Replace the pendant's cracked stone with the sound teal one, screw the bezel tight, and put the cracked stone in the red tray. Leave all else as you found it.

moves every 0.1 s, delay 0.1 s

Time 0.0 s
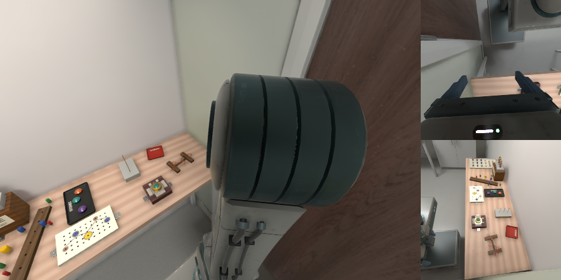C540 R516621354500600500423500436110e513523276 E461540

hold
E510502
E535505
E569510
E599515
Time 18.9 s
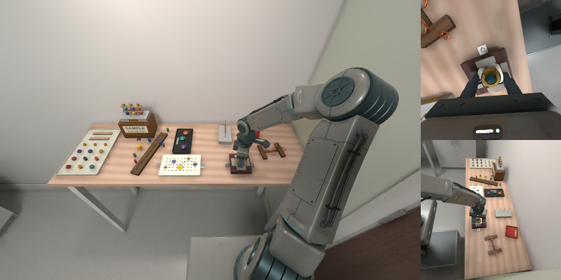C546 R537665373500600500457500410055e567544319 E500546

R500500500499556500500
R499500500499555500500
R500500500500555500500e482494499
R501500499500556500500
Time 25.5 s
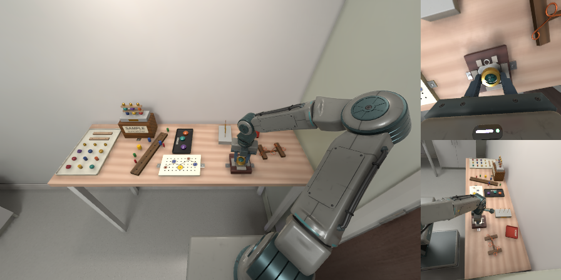C546 R536664373500600500599500486043e588557320 E500546

hold
hold
R500497500
R499493500
R496488501
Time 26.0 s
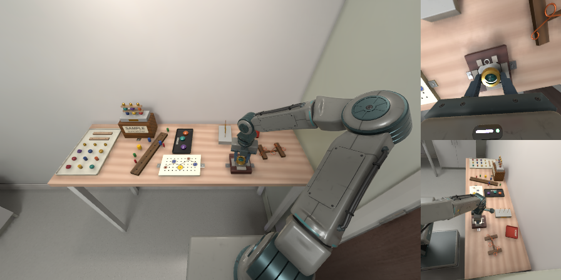C546 R536663373500600500599500485043e588556319 E500546

R490486503
R478491507
R465499511
R457507514e476511529
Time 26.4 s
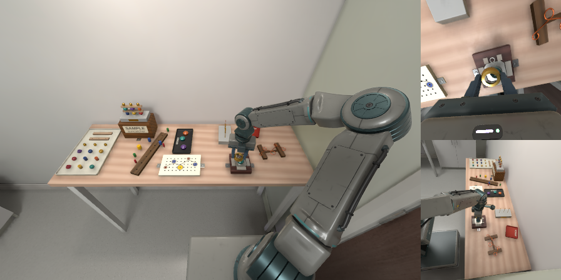C546 R530659375500600500599500485043e582556323 E500546

R455512514e473515532
R459518512e473517530
R466521510e476518526
R478522507e484516519
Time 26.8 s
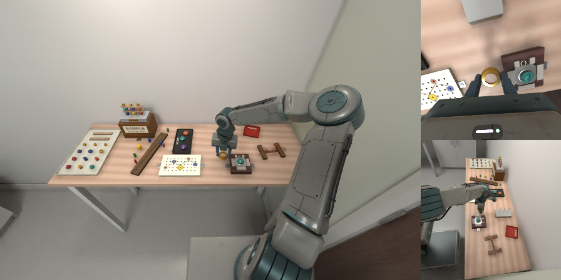C546 R511665380500600500599500485043e571563335 E500546

R489520504e491513513
R497515501e496509508
R500510500e498506504
R501505500e499503502
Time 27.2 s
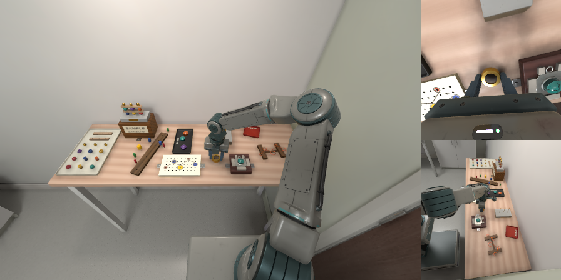C546 R507673382500600500599500485043e568567339 E500546

R500502499e499501501
Re500501501
hold
hold
R500502500500500500512
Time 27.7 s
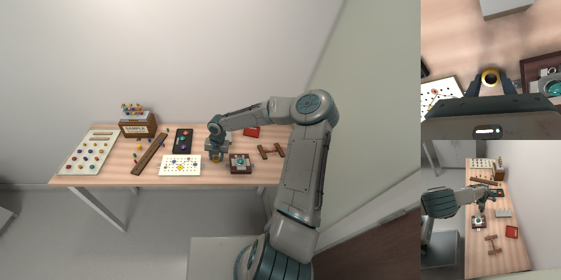C546 R507673382500600500599500485043e568567340 E500546

hold
R500501500
hold
R500497499
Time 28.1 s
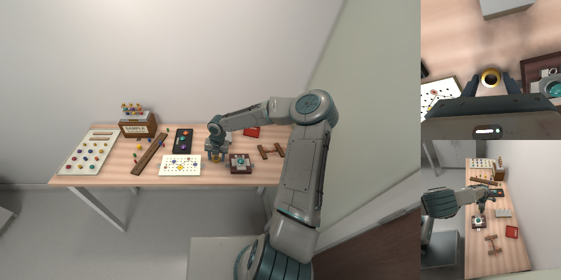C546 R507674382500600500599500485055e568568340 E500546

R500495500
R503490499500502500500
R507483498500503500500
R516478495500504500490
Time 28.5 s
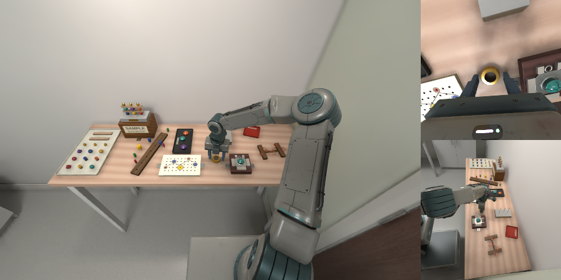C546 R509668381500600500598500482053e570565337 E500546

R528477491500505500500
R538478488500506500500
R543481486500505500500e526483468
R541486487500505500500e525487471
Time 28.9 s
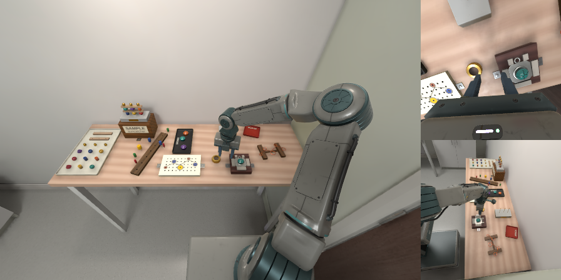C546 R523660377500600500597500475045e579556325 E500546

R537493489500505500500
R528499491499505500500
R517502494499505500500
R508503497500504499500
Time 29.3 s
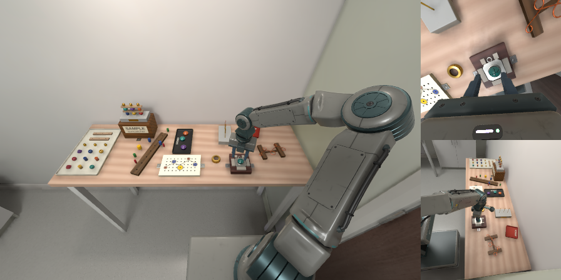C546 R535659373499600500595501468045e585553317 E500546

R504503499
R501501500500501500500
hold
hold
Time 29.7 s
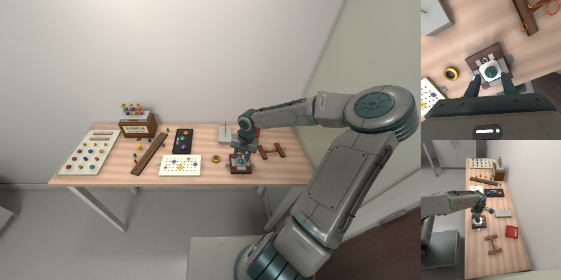C546 R536660373500600500594500466045e585553317 E500546

hold
R500504500
R500508500
R500512500
R500513500
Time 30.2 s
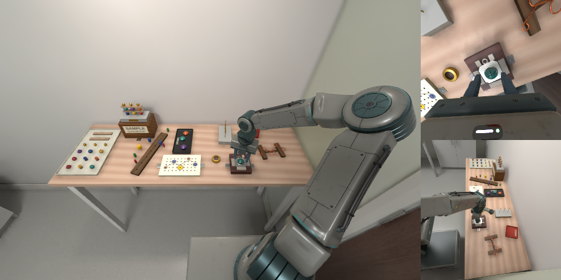C546 R536663373500600500594500466045e585554319 E500546

R500510500
R500506500500500500479
hold
hold
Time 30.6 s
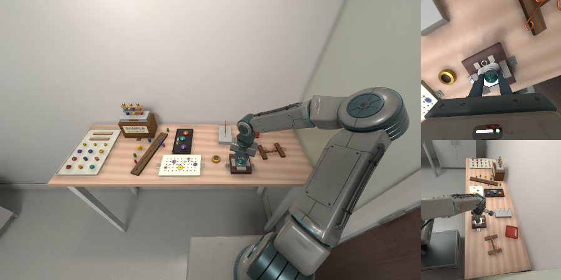C546 R536666373500600500594500466029e585556320 E500546

hold
R500500500
R500496500500501500500
R501492502500504500500
R505486511500509500500
R509483522500513500500
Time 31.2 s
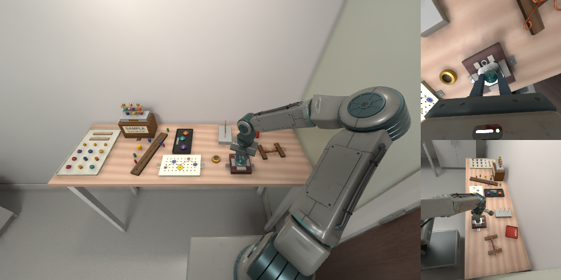C546 R537662375500600500591500460029e585554319 E500546

R514485534500518500500
R519489544500522500500
R522494549500524500500e498518519
R522497550500525500500e496522522
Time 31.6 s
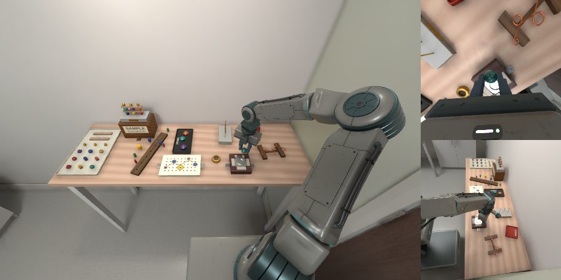C546 R545657392500600500575500434029e584559324 E500546

R521500551500526500500e493524525
R521502551501526499500e490525527
R522506550501525499500
R521508547501525500500
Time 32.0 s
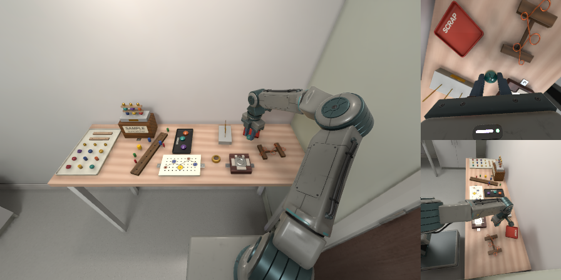C546 R553658414500600500544500410029e580570336 E500546

R518510542500525500500
R514511535500524499500
R510511524501520499500
R506509514501516499500
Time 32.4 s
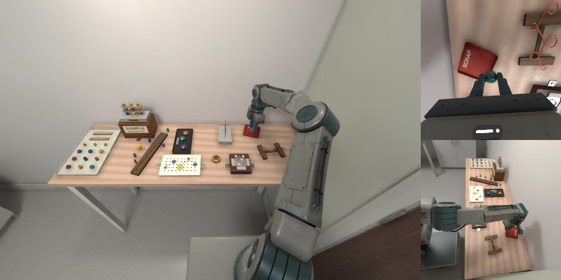C546 R559662429500600499514499401029e573582345 E500546

R503505506501511500500
R500502502500506500500
hold
hold
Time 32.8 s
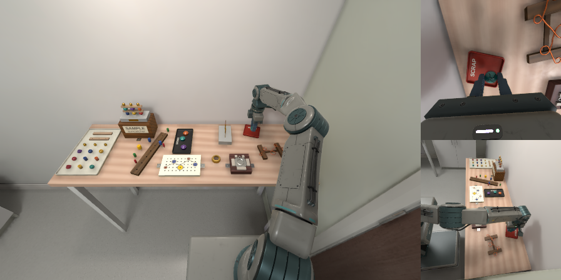C546 R560664431500600500500500400029e572584347 E500546

hold
R501503502
R501506504
R501512506
R501515507
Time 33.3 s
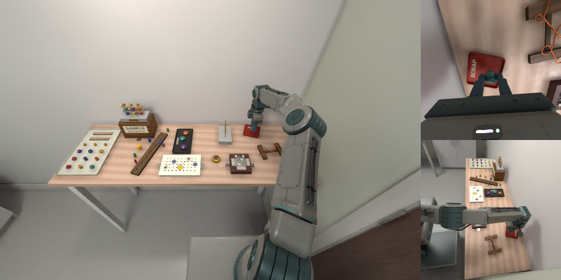C546 R561665432500600500500500400029e571587348 E500546

R500516505
R499513502
R500508500
R501504500
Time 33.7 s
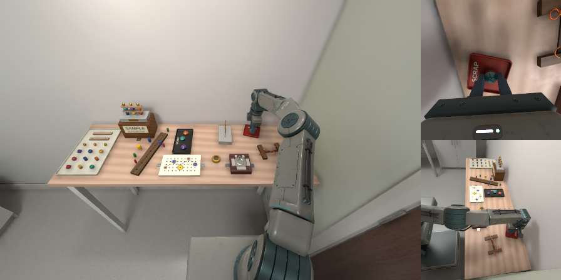C546 R561672434500600500500500400029e570591350 E500546

hold
hold
R501503500500500500512
hold
hold
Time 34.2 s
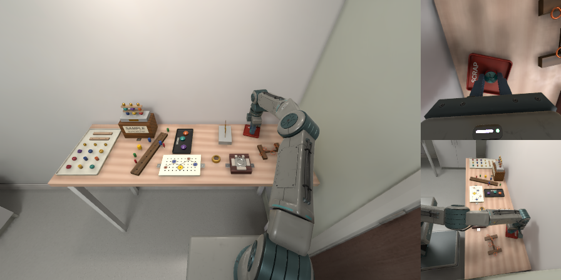C546 R561672434500600499500499400041e570591350 E500546

hold
R500496500
R500493500
R498483499501499500505
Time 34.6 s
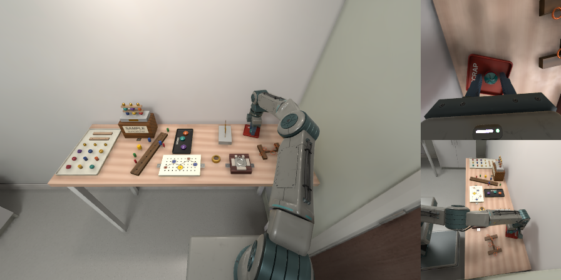C546 R561672434500600500500500400041e570591349 E500546

R494471499500497500500
R484463498500496500500
R470462496500494500500e491479495
R459467493500493500500
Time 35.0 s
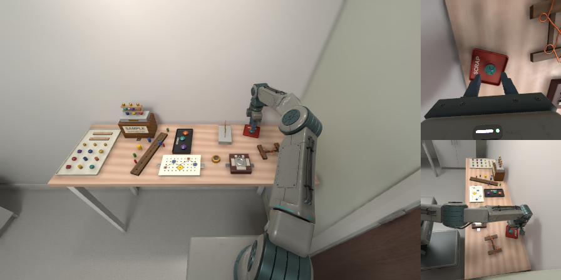C546 R556659433500600500505500400046e568582347 E500546

R453475492500493500500
R448482492500492500500
R445488492499491500500
R444492492499491500500
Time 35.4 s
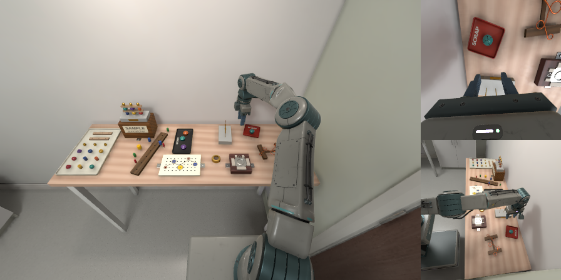C546 R532648429500600500518500402046e559575347 E500546

R444496492500491500500
R445499491500491501500e478500504
R445502491500491501500e477503505
R445505492500491500500e474505506
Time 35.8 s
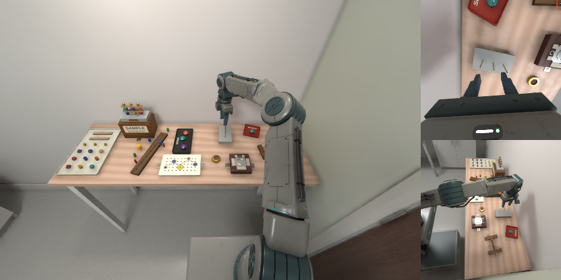C546 R511647426500600500530500405046e549574349 E500546

R444507492500491500500
R446509492500491500500
R447512492500491500500
R447515492500491500500
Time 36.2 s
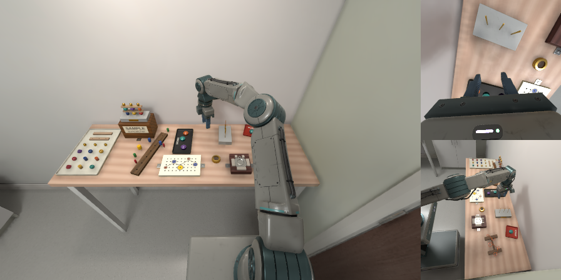C546 R487651422500600500543500410046e535579351 E500546

R448518492500491500500
R454521493500492501500
R462522494500493501500
R473520496501494500500
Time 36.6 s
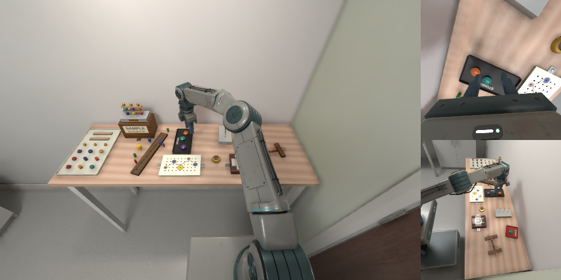C546 R465660418500600499555500416046e521587352 E500546

R483516497501495500500
R492509498500497500500
R498504500
R499501500500499500500
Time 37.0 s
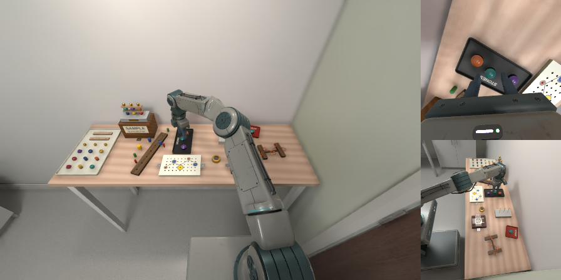C546 R460665417500600500559500419046e517590353 E500546

hold
hold
hold
R500503500
R499508500
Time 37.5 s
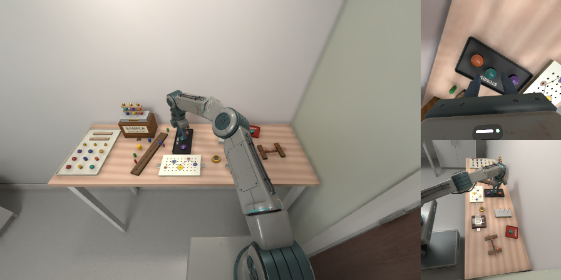C546 R460665417500600500559500420046e517590353 E500546

R498514499
R498516499e502510502
R500512500
R501506501
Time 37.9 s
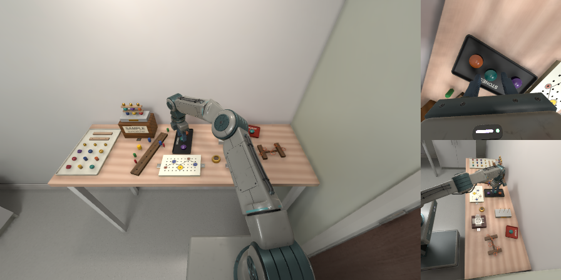C546 R459671417500600500560500420046e517594354 E500546

hold
hold
R500500500500500500479
hold
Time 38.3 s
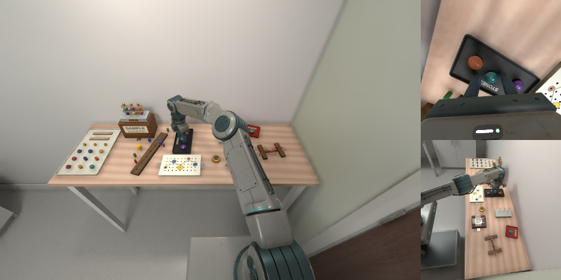C546 R459672417500600500559500420046e517594354 E500546

hold
hold
R500499499
R500496499500500500496
R501491500
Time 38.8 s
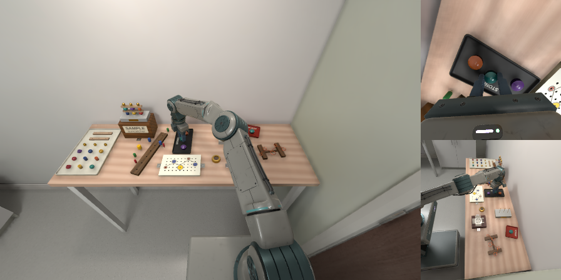C546 R459672417500600500559500420029e517594353 E500546

R503483499500499501500
R506476496500497501500
R518475489500496500500
R531478482500496500500
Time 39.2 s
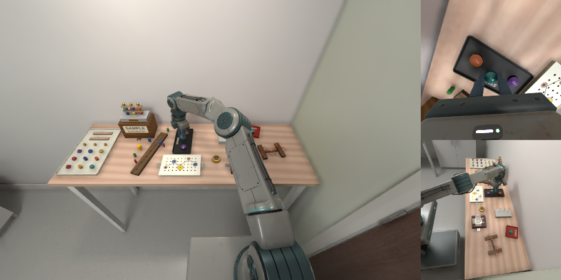C546 R461664416500600500562500421029e522586352 E500546

R541483477500495500500
R544487475499494500500
R545491473499494500500e546471485
R546493473499494500500e545474483
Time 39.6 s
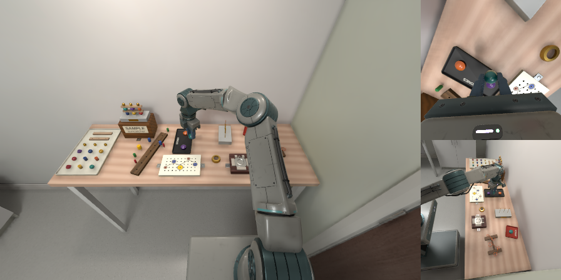C546 R481657405500600500568500427029e542570347 E500546

R546495473500494500500e542475480
R546496473500494500500
R546498473499494500500
R546499473499494500500
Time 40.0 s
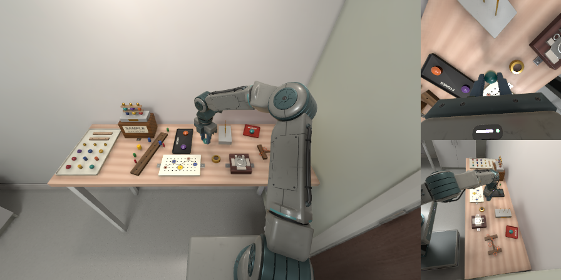C546 R499655394500600501574501433029e559560337 E500546

R546500473500494500500
R546501473500494500500
R545503474499494500500e531489474
R544505475499494499500e529492475
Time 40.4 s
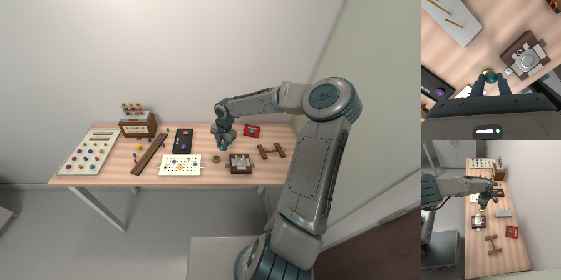C546 R521656382499600500580501441029e573553326 E500546

R538507478500495499500
R531507482500495500500
R521507488500496500500
R513505492500497500500
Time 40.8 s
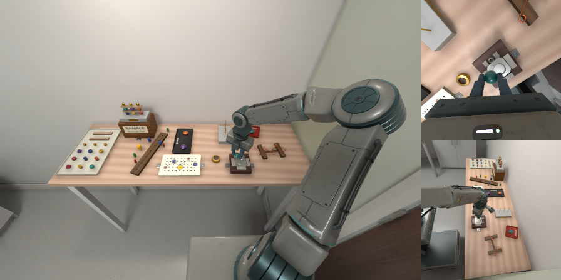C546 R534659374500600500584500446029e582551318 E500546

R505503496
R502501499
hold
hold
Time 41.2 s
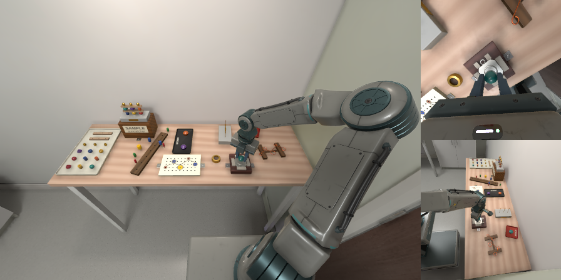C546 R536660373500600500585500448029e582551317 E500546

hold
R500502500
R500504500
R500508500
R500511499
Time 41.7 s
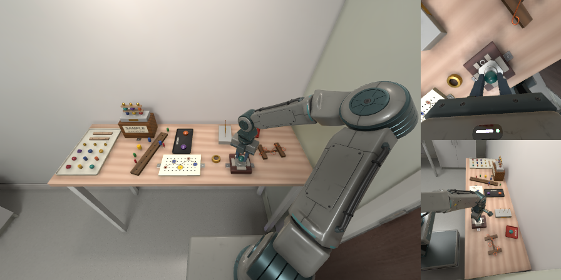C546 R536661373500600500585500448029e582551318 E500546

R500511499
R500509500
R500505501
R500502500
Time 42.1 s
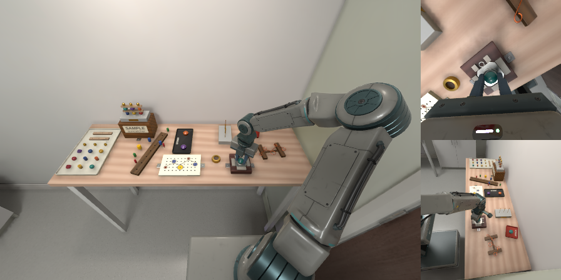C546 R537665373500600500585500448029e582553320 E500546

R500501500
hold
hold
R500501500500500500531
hold
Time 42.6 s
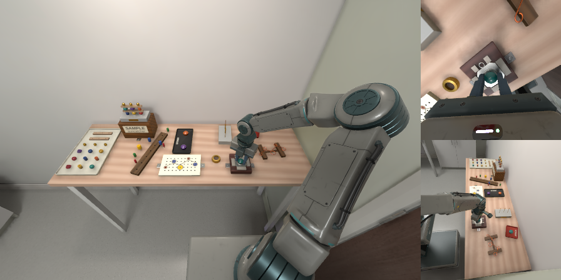C546 R536666373500600500585500448040e582553320 E500546

hold
hold
R500498500500499500500
R500495500500498500500
R498490501500497500500
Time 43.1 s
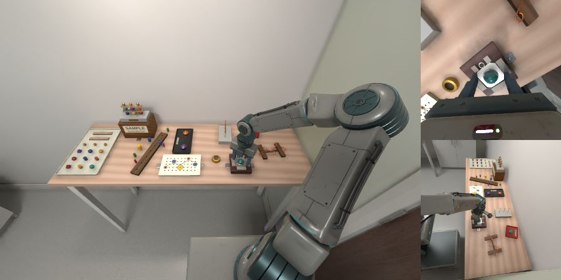C546 R536665373500600500586500449060e582553319 E500546

R493486502500494500500
R483488505500492500500
R470493509500490500500
R460500513500489500500e485512524
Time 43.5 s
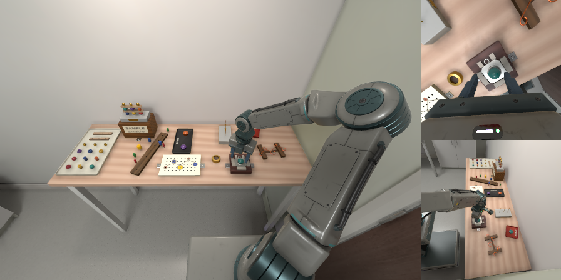C546 R529660375500600500591500459060e579553321 E500546

R456505514500489500500
R458509513500490500500
R464511511500490500500
R474511508500490500500
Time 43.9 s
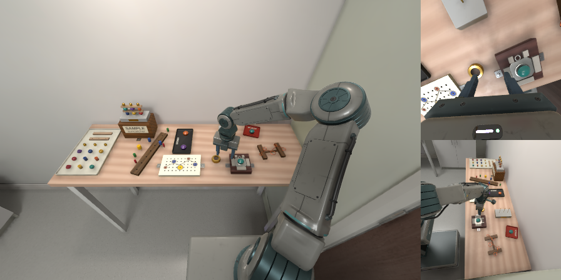C546 R513663380500600500596500472060e571560333 E500546

R485509505500491500500
R492506503500493500500
R497502501500495500500
hold
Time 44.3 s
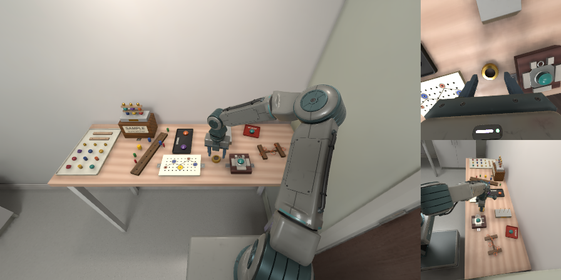C546 R507666382500600500599499484060e568563337 E500546

R500500500
hold
hold
hold
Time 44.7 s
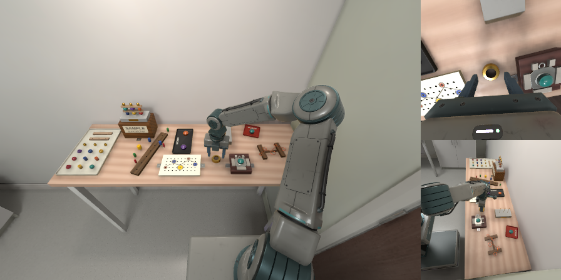C546 R507667382500600500599500485060e568563337 E500546

R500504500
R500509500
R500513501
R500515501
